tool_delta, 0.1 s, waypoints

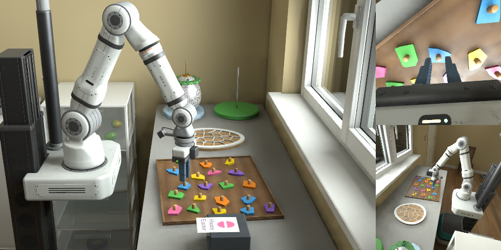R -8 754 1506, 1 100 0, 36 0 93, 25. Camera 809, 0 35 94, 100 0 0

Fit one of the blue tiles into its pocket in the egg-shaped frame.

R500500513500500500500
